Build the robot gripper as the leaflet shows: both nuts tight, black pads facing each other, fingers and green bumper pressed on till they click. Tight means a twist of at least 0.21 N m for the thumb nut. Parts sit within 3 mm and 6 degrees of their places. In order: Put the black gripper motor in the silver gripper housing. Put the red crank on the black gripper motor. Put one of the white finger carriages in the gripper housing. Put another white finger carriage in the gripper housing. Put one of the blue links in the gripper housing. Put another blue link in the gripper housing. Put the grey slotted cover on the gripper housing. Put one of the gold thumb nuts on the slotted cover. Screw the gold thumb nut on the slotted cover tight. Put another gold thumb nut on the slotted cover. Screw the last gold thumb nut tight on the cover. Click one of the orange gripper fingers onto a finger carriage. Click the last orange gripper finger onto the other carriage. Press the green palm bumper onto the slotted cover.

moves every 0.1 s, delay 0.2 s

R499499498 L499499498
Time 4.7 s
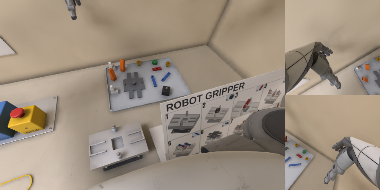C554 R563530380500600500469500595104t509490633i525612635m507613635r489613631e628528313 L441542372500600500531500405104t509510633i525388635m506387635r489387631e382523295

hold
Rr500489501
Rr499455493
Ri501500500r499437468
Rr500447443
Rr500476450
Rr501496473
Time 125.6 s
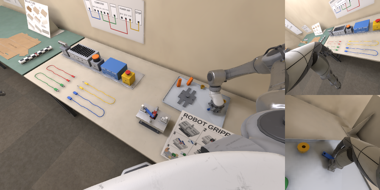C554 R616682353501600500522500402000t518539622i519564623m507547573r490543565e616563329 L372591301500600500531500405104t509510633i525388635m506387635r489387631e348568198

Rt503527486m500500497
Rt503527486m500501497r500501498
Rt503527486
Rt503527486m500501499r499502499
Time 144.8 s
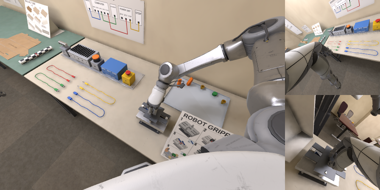C554 R516652332495600497446495416012t516535634i525563634m506565634r489546560e597555343 L372591301500600500531500405104t509510633i525388635m506387635r489387631e348568197

Rt499527488
Rt498526489
Rt498525490
Rt498516494i499492497m500491496
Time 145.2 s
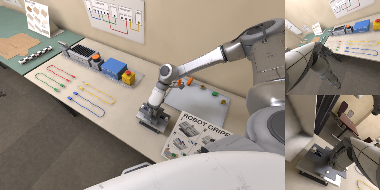C554 R516653332496600498446496416012t516537633i525564635m505565635r489546560e597555343 L372591301500600500531500405104t509510633i525388635m506387635r489387631e348568197

Rt500503499i500499499m500498499
Rt500499500i500501500m500501500
hold
Ri499501500m500501500
Rt500499500
Rt499497500i500504500m500504500
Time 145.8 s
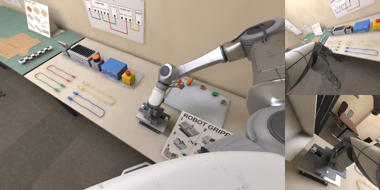C554 R516653332496600498446496416017t516534633i525567635m505568635r489546560e597555343 L372591301500600500531500405104t509510633i525388635m506387635r489387631e348568197

Rt499493500i500508500m501507500r500498504
Ri500508500m501507500r500497507
Ri500504500m501503500r500497507
Rr500499506
Rr500500504
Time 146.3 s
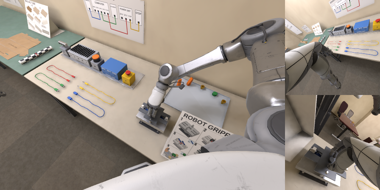C554 R516653332496600498446496416031t515528633i525574635m506575635r489543566e597555343 L372591301500600500531500405104t509510633i525388635m506387635r489387631e348568197

Rr500501503
hold
Rr500500501
hold
R501497499
